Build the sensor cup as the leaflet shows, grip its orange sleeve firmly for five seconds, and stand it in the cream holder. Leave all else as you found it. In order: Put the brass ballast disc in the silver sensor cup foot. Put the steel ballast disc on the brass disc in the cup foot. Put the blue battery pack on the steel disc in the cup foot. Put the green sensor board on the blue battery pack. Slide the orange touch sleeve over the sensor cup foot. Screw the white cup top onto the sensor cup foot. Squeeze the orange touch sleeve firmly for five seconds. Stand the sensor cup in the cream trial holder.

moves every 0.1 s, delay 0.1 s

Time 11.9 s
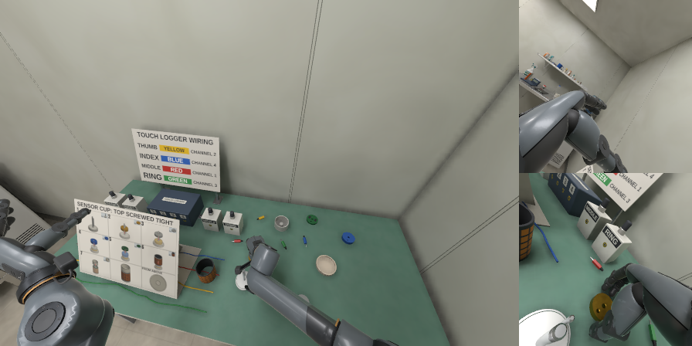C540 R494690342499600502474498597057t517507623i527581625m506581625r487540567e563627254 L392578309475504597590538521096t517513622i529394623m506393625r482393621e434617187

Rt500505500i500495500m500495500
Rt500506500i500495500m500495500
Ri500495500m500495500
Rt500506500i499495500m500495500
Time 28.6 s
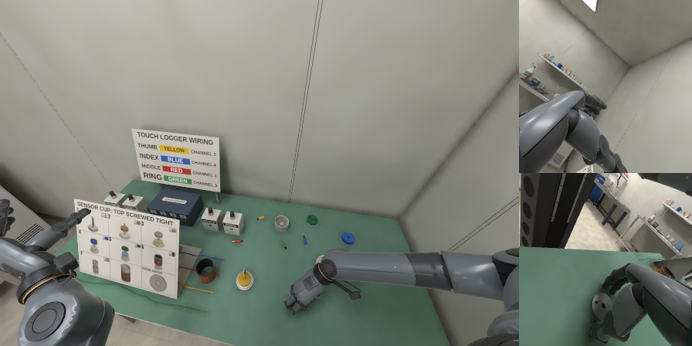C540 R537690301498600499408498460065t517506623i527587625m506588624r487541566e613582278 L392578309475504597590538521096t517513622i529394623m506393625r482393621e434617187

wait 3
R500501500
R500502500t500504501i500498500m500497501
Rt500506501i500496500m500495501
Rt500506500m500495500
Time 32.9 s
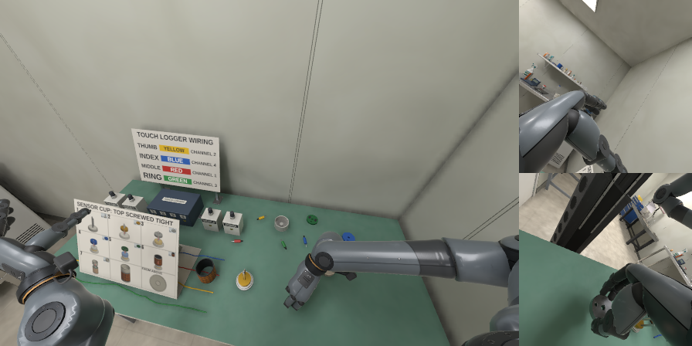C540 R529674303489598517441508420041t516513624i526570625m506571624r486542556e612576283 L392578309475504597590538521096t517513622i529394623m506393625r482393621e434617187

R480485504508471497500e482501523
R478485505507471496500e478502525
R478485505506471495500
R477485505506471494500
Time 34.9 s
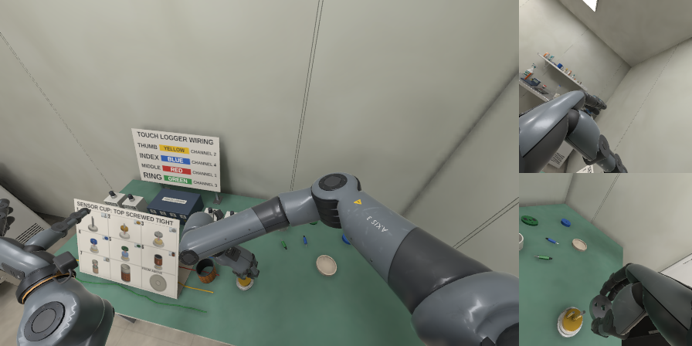C540 R487658315502600498594498467041t516513624i526570625m506571624r486542556e540573314 L392578309475504597590538521096t517513622i529394623m506393625r482393621e434617187

hold
R500501501
R501504502
R501505502
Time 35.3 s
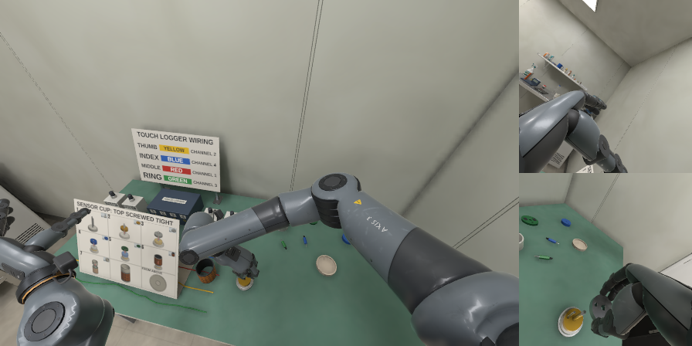C540 R487658315502600499594498467041t516513624i526570625m506571624r486542556e540574314 L392578309475504597590538521096t517513622i529394623m506393625r482393621e435617187

R501504502
R500504502
R500505502
R500505503
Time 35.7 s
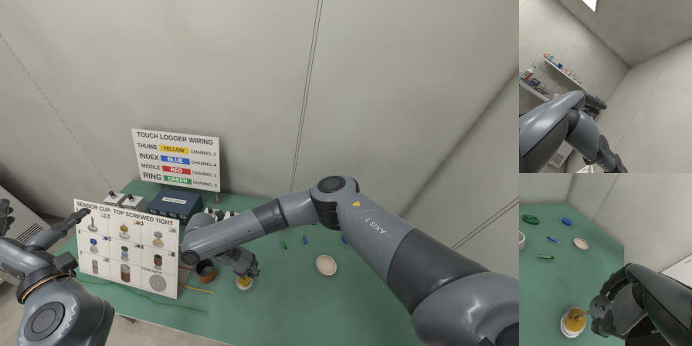C540 R488661316502600499594498466041t516513624i526570625m506571624r486542556e540575313 L392578309475504597590538521096t517513622i529394623m506393625r482393621e434617187

R500504503
R501504502
R501505502
R500505502
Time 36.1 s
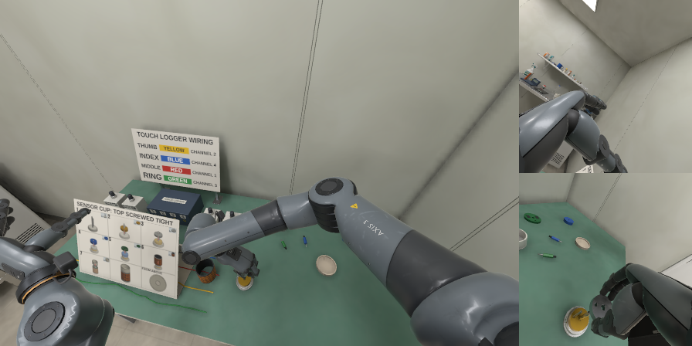C540 R488663317502600499594498466041t516513624i526570625m506571624r486542556e539576313 L392578309475504597590538521096t517513622i529394623m506393625r482393621e434617187

R500505502
R500504502
R501504501
R501505501
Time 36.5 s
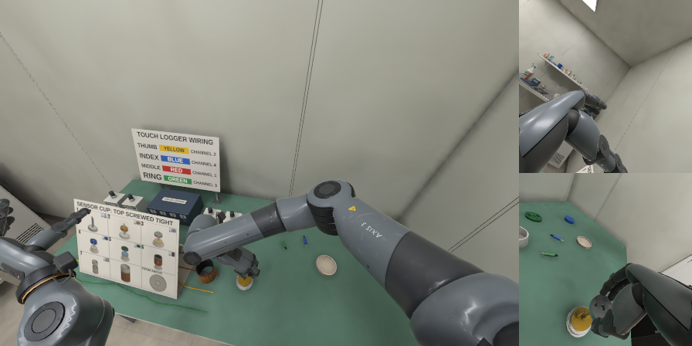C540 R488665318502600499594498466041t516513624i526570625m506571624r486542556e539577312 L392578309475504597590538521096t517513622i529394623m506393625r482393621e434617187

R500505500
R500505500
R500505500
R500505500
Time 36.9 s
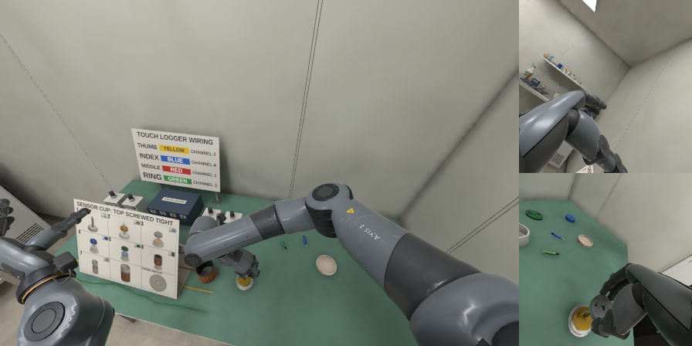C540 R488668319502600499594498466041t516513624i526570625m506571624r486542556e538579311 L392578309475504597590538521096t517513622i529394623m506393625r482393621e434617187

R500505500
R500505500
R500505500
R500505500
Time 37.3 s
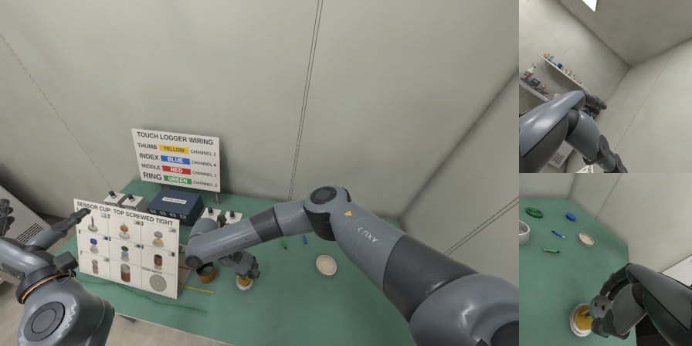C540 R488670319502600498594498466041t516513624i526570625m506571624r486542556e537580311 L392578309475504597590538521096t517513622i529394623m506393625r482393621e434617187

R500505500
R500505500t503518498m500494498
R500505500
R500505500
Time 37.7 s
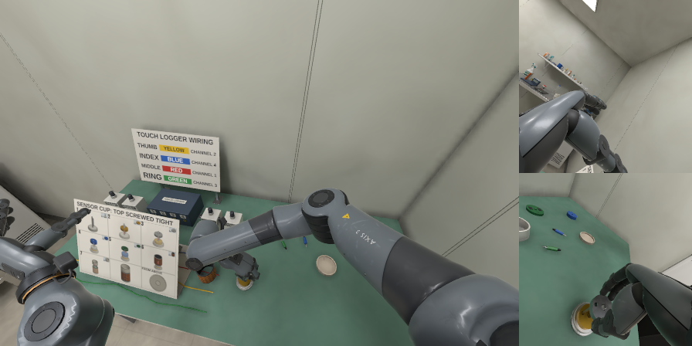C540 R488673319502600499594498466041t517513624i526570625m506571624r486542556e536582310 L392578309475504597590538521096t517513622i529394623m506393625r482393621e434617187

R500505500
R500505500
hold
hold
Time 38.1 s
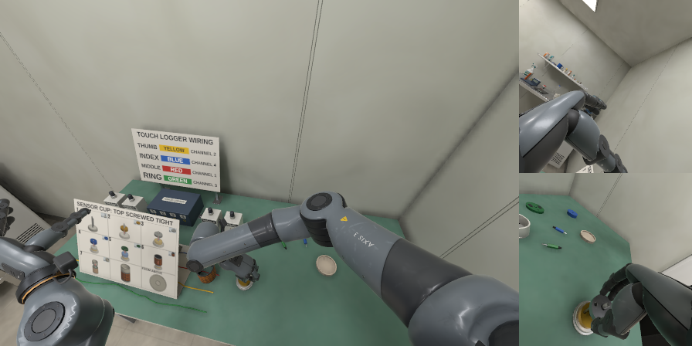C540 R488675318502600498594498466041t517513624i526570625m506571624r486542556e536583309 L392578309475504597590538521096t517513622i529394623m506393625r482393621e434617187

R500510500
R500521500
R500520500
R500514500t501513498i499492498m500495498
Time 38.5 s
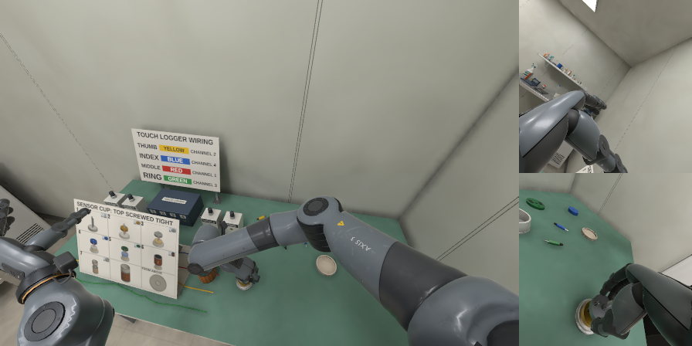C540 R488681318502600498594498466041t517513624i526570625m506571624r486542556e533587306 L392578309475504597590538521096t517513622i529394623m506393625r482393621e434617187

Rt500504500i500497500m500498500
R501502500t500499500i500501500m500501500
Rt500499500i500501500
Rt500499500i500502500m500502500
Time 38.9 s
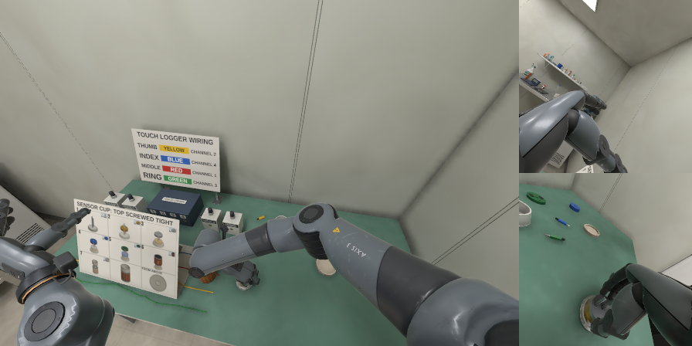C540 R488684319502600498594498466044t517512624i526571625m506572624r486542556e533588305 L392578309475504597590538521096t517513622i529394623m506393625r482393621e434617187

Rt500498500i500502500m500503500
Rt500495500i501507500m500507500r500499502
Rt500492500i501514500m500512501r500499505
Rt500496500r500499505
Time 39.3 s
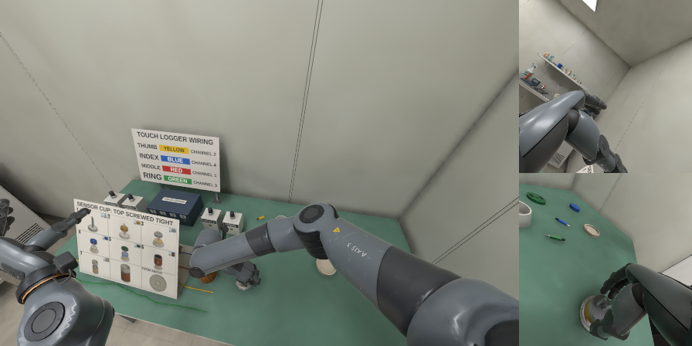C540 R488684319502600499594498466056t517507624i526579625m506579624r487542558e533588306 L392578309475504597590538521096t517513622i529394623m506393625r482393621e434617187

Rt500500499i501507499r500499505
Rt500503500r500499505
Rt500502500r500499505
hold
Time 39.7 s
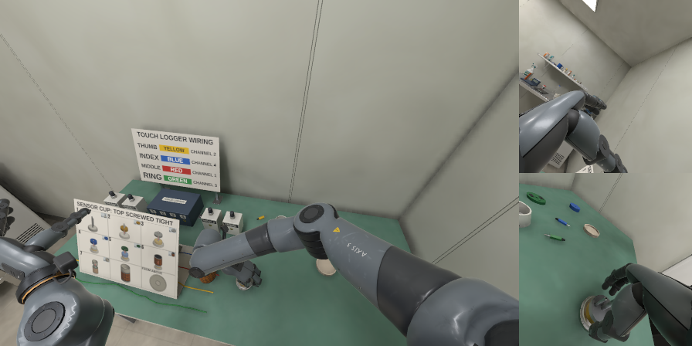C540 R488684319502600499594498466062t517507624i527586624m506585625r487540565e533588306 L392578309475504597590538521096t517513622i529394624m506393625r482393621e434617187

hold
hold
R499483500t500497500i500504501m500504500e504488507
R499467500500501500500e510479514
R501461501501504501500i500503500
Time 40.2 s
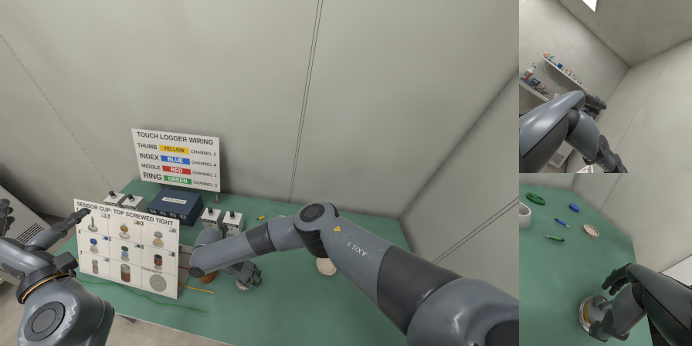C540 R488677319501600499594498466067t517505624i527589625m506588625r487540566e535583309 L392578309475504597590538521096t517513622i529394623m506393625r482393621e435617187

R502463503502507501500
R503475506504515503500
R505491509505522505500
R506500510506526507500
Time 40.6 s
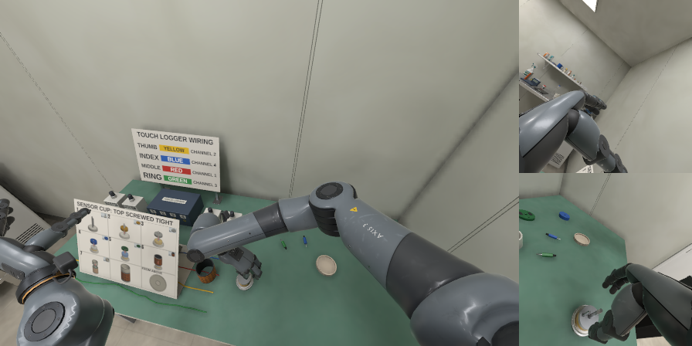C540 R488666321498600504587504451068t517505624i527590625m506589625r487540566e544578313 L392578309475504597590538521096t517513622i529394623m506393625r482393621e434617187

R506502511507528509500
R507504511507528510500e530498502
R508505512506528510500e531499500
R511505512504528510500
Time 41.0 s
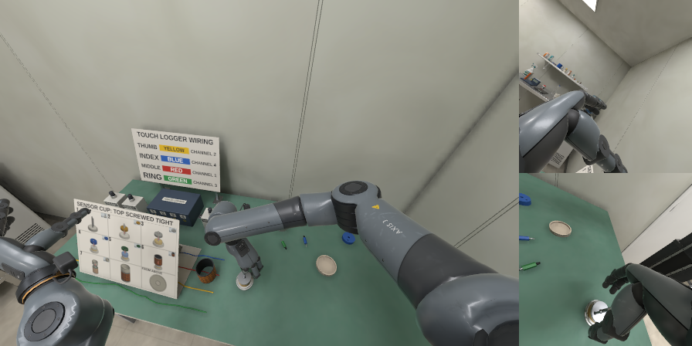C540 R491667327488597519552522418068t517505624i527590625m506589625r487540566e556578314 L392578309476504597590538521096t517513622i529394623m506393625r482393621e434617187

R514505513503528511500
R518505514502528511500
R521505515501528510500
R524505515501528510500
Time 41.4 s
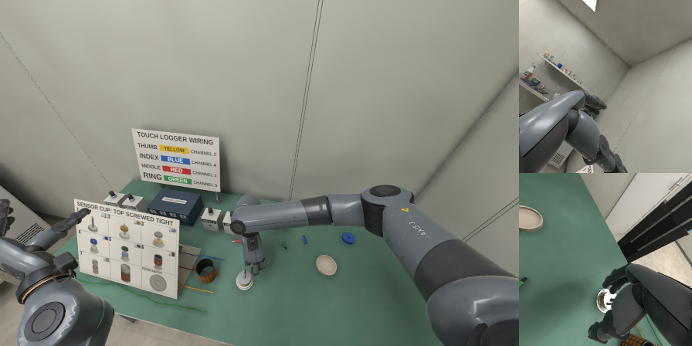C540 R497669332484595528514530406068t517505624i527590625m506589625r487540566e573580310 L392578309476504597590538521096t517513622i529394623m506393625r482393621e434617187

R527506516500529510500
R530506516499529509500e536499484
R532505517499529509500
R534505517499529509500
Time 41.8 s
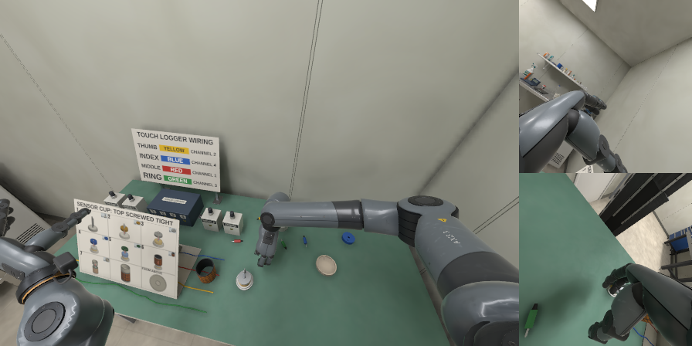C540 R509671340485593534467528410068t517505624i527590625m506589625r487540566e589580303 L392578309476504597590538521096t517513622i529394623m506393625r482393621e434617187

R537506518498529508500
R538505518498529508500
R540505518498529508500
R541504517498529508500e522495481
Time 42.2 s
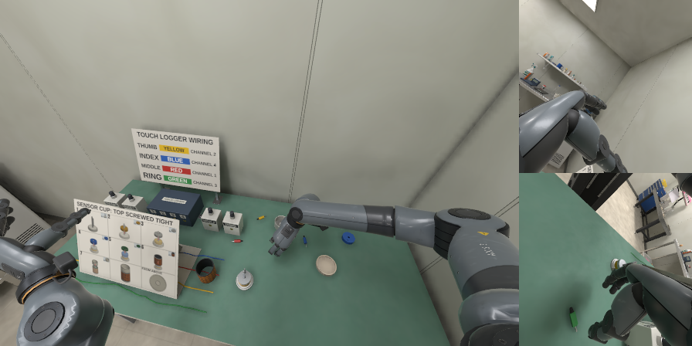C540 R528674349491592537424518437068t517505624i527590625m506589625r487540566e601580294 L392578309476504597590538521096t517513622i529394623m506393625r482393621e434617187

R543504516498529508500
R544503515497529508500
R545502513496529508500
R547500513495528508500
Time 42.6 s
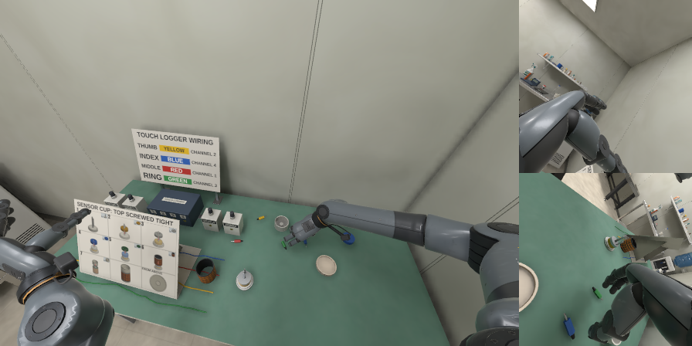C540 R545675356495593536404506471068t517505624i527590625m506589625r487540566e610579285 L392578309475504597590538521096t517513622i529394624m506393625r482393621e434617187

R550500511494528508500e513494484
R552498508492528507500
R553496506490528507500
R555495503489527506500
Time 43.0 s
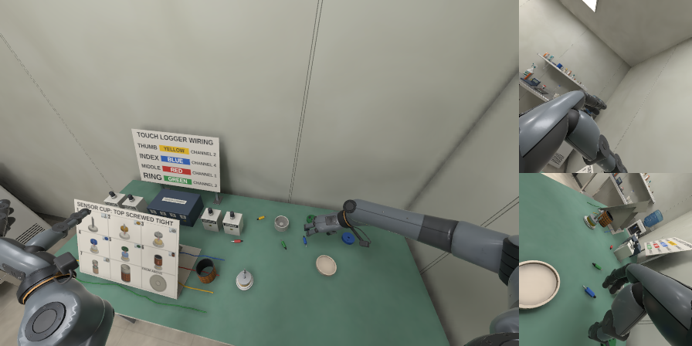C540 R570675360498597525402493520068t517505624i527590625m506589625r487540566e615576278 L392578309475504597590538521096t517513622i529394623m506393625r482393621e434617187

R556493501487526505500e508488492
R554493500487525504500e506487496
R548495501488523502500e504490497
R534504500491516501500e500498500
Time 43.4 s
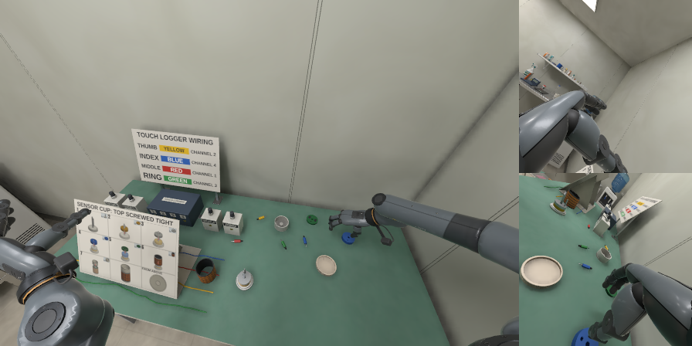C540 R594672360498600506418495557068t517505624i527590625m506589625r487540566e618571276 L392578309475504597590538521096t517513622i529394623m506393625r482393621e434617187

R520510500495510500500
R509508500
hold
R500500499500500500500
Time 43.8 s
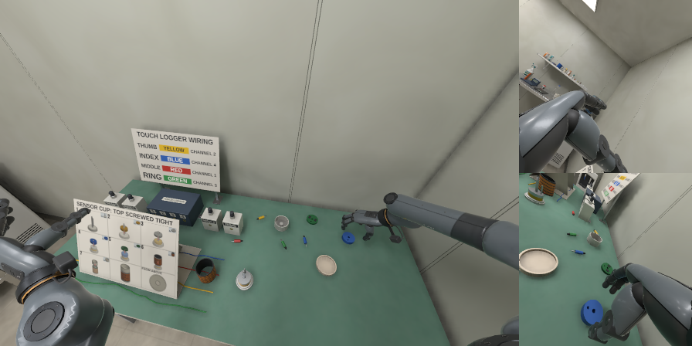C540 R599675360498600502423497564068t517505624i527590625m506589625r487540566e617573276 L392578309475504597590538521096t517513622i529394623m506393625r482393621e434617187

hold
R499502501
R498513505
R497524508
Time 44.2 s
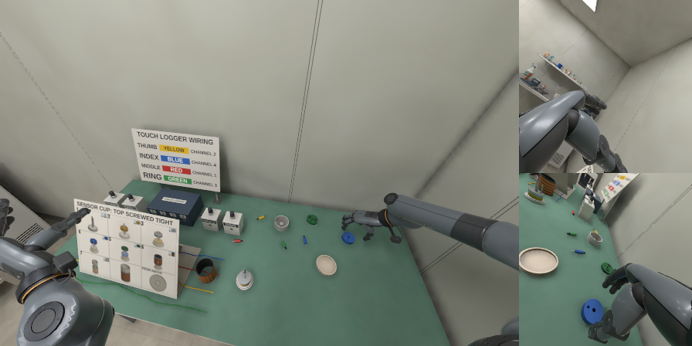C540 R599676360498600502423497564068t517505624i527590625m506589625r487540566e616575278 L392578309475504597590538521096t517513622i529394623m506393625r482393621e434617187

R497528508
R498526505
R499520502
R500514500
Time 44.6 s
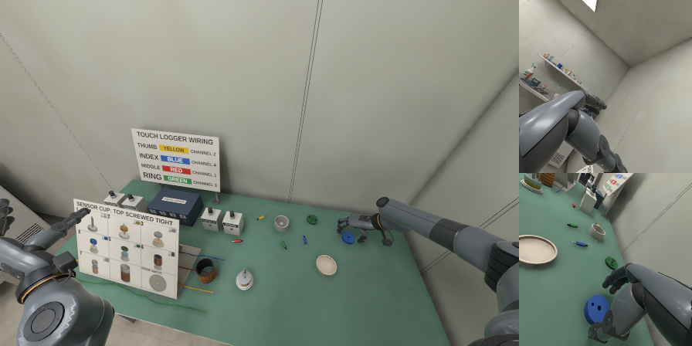C540 R598688363498600501423497564068t517505624i527590625m506589625r487540566e609585281 L392578309475504597590538521096t517513622i529394623m506393625r482393621e434617187

R500507499
hold
R500500500
Rt500502500i500497500m500497500
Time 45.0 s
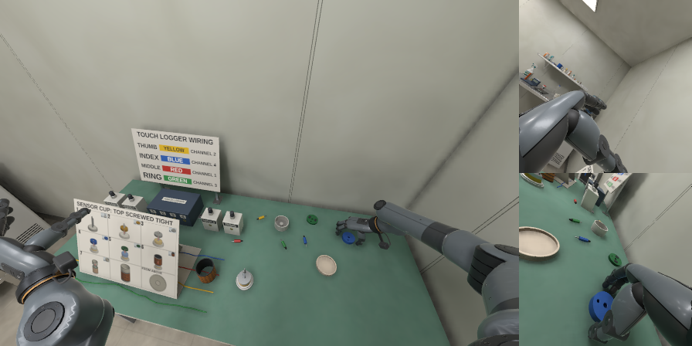C540 R598690363498600502423497564068t517505624i527590625m506589625r487540566e608587282 L392578309475504597590538521096t517513622i529394623m506393625r482393621e434617187

Rt500505500i499494500m500495500
hold
Rt500505500i499495500m500495500
Rt500504500i500495500m500495500
Rt500504500i500495500m500495500
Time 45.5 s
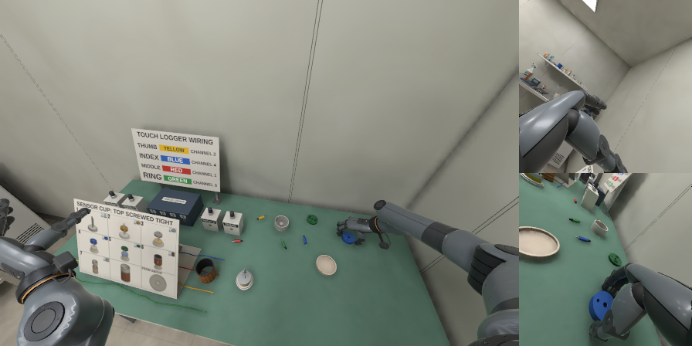C540 R598690363498600502423497564057t517509624i527582625m506582625r487540566e608586282 L392578309475504597590538521096t517513622i529394623m506393625r482393621e434617187

Rt500504500i500495500m500495500
Rt500504500i500495500m500494500
Rt500504500i500495500m500494500
Rt500504500i500495500m500494500
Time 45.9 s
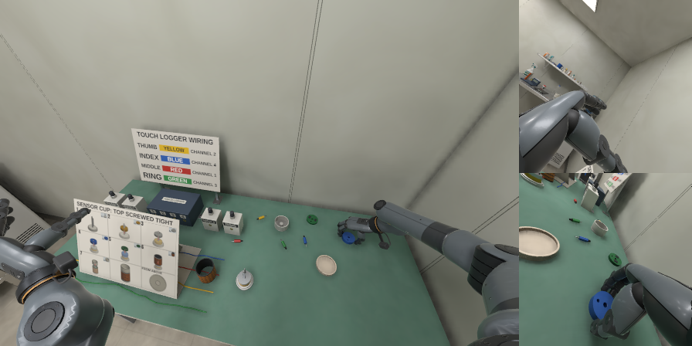C540 R598690363498600502423497564048t517512624i526576625m506576625r487540566e608586282 L392578309475504597590538521096t517513622i529394623m506393625r482393621e434617187

Rt500499500i500495500m500500499
Rt500506500i500498500m500497499
Rt501513499i500497499m500495498r500500497
Rt501519498i500495499m500492498
Ri500494499r500500497
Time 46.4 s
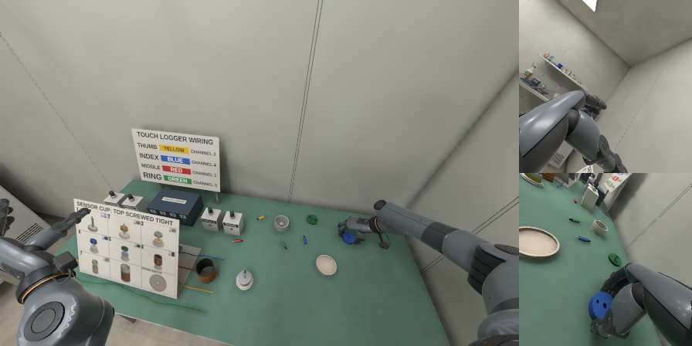C540 R598690363498600502423497564045t517513624i526575624m506575625r487540564e608586282 L392578309475504597590538521096t517513622i529394623m506393625r482393621e434617187

Rt501518498i499492499m500491498r500500497
Rr500500497
Rr500500497
Rr500500497
R500498500
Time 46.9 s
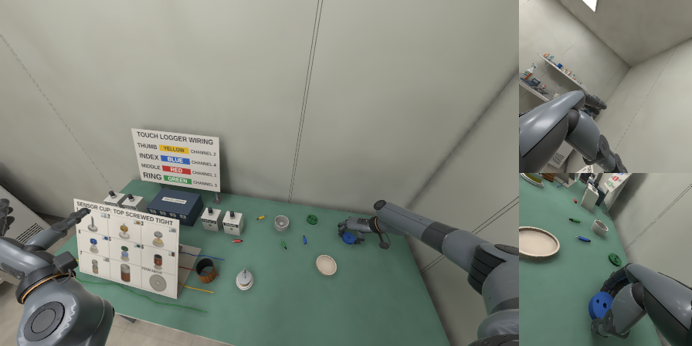C540 R598690363498600502423497564045t517513624i526574625m506575625r487540560e608586282 L392578309475504597590538521096t517513622i529394623m506393625r482393621e434617187

R499486500500499500500r500501498
R496474499501497500500e514477494
R486472494505489499500e516476492
R475477490508481498500r500501499
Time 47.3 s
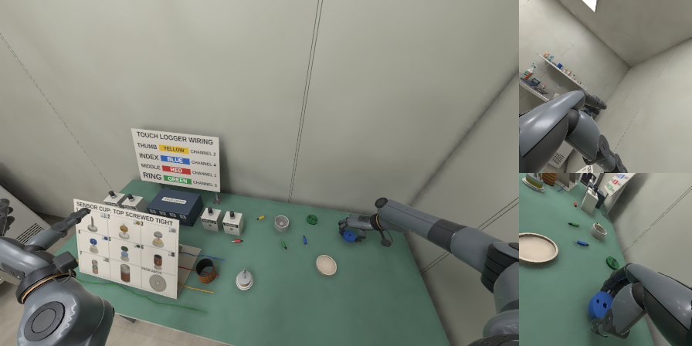C540 R596683362498600503421497561045t517513624i526574625m506575625r487541558e613579279 L392578309475504597590538521096t517513622i529394623m506393625r482393621e434617187

R468479488510476497500
R465478487510472496500
R462479487510471495500r500501499
R462481486510471495500
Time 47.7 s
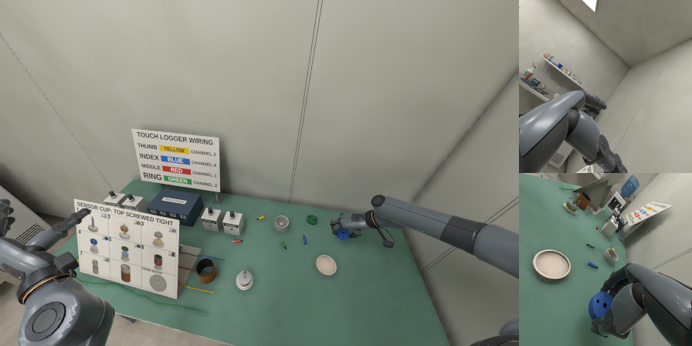C540 R582673357500598519403495526045t517513624i526574625m506575625r487542557e618573275 L392578309475504597590538521096t517513622i529394623m506393625r482393621e434617187

R461482485508471494500e502487503
R461483485506470493500e499487508
R460484485505470493500
R460486485504470493500
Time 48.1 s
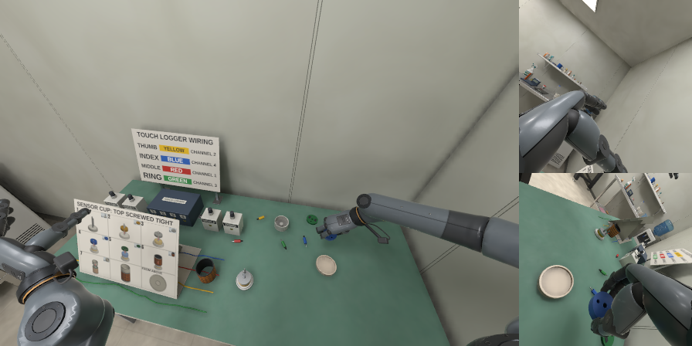C540 R565665351498595531402505480045t517513624i526574625m506575625r486543556e618568278 L392578309475504597590538521096t517513622i529394623m506393625r482393621e434617187

R460488484503470492500
R459488484503470492500
R458489484502470493500
R459490484501470493500
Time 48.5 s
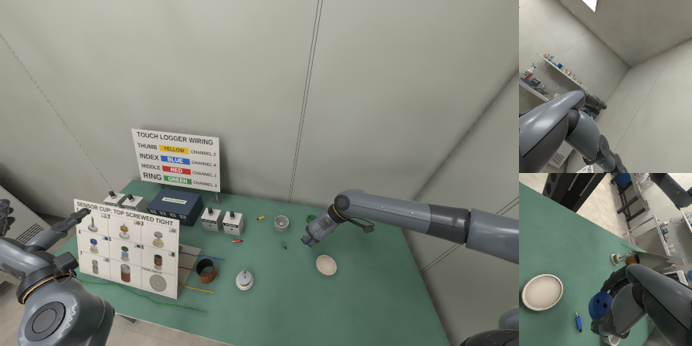C540 R547660344494594534423518439045t517513624i526574625m506575625r486543556e614569284 L392578309475504597590538521096t517513622i529394623m506393625r482393621e434617187

R460491483501470493500e481504524
R460492484501470493500
R461492484501470492500
R462493484501470492500
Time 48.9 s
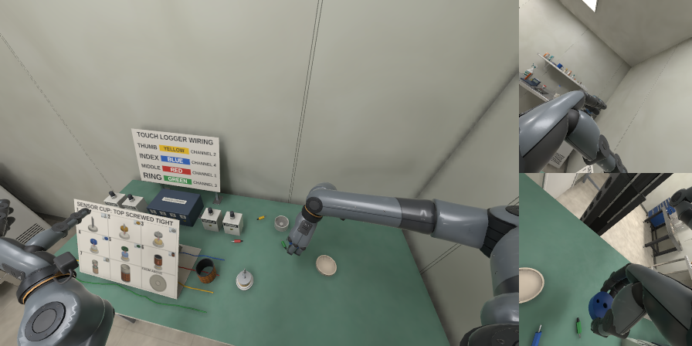C540 R527656335489594532467527410045t517513624i526575625m506575625r486543556e604572295 L392578309475504597590538521096t517513622i529394623m506393625r482393621e434617187

R464494485501470492500
R466496485500470491500
R468497486500470491500
R470498487499470491500
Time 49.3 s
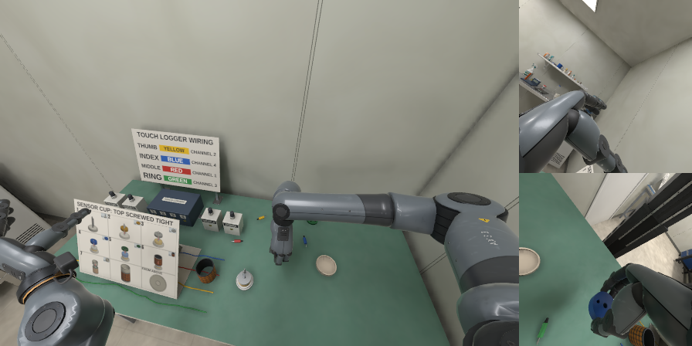C540 R512654328487595527515529405045t517513624i526574625m506575625r486543556e588575305 L392578309475504597590538521096t517513622i529394623m506393625r482393621e434617187

R472499487498471491500
R474500488498471491500
R477501489497471490500e456498514
R479503489496471490500
